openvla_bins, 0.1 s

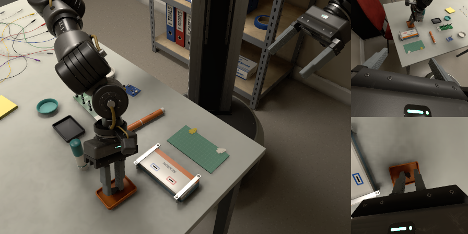R -140 157 742, -2 94 33, -68 23 -69, 23. L 248 -125 717, -72 67 18, -33 -56 76, 110. Camera 675, 0 -69 -73

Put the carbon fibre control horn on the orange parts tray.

128 125 127 128 128 128 54 128 128 128 128 128 128 255
